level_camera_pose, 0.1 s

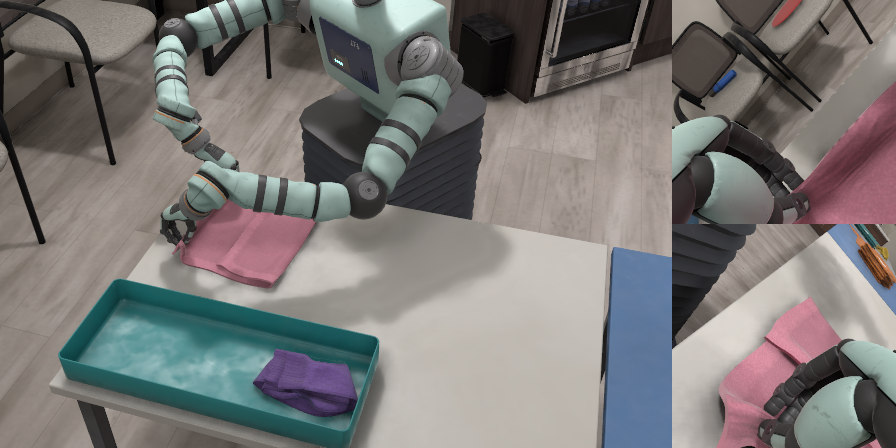R -249 1038 1360, 0 100 0, 94 0 -35, 3, tips 13 33 103, 18 48 104, 3 48 104. L -319 1037 1180, 0 100 0, 94 0 -35, 2, tips 14 -34 103, 18 -49 104, 4 -48 104. Base. Camera 1072, 0 64 76, 100 0 0
R438759590500600500594500465003t500500500i500500500m500500500 L420759545500600500594500465002t500500500i500500500m500500500 B500500500

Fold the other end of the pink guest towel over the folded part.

R443752588500600500594500465000t501511496i499492497m500497499 L425751543500600500594500465000t500490496i499509497m500504498
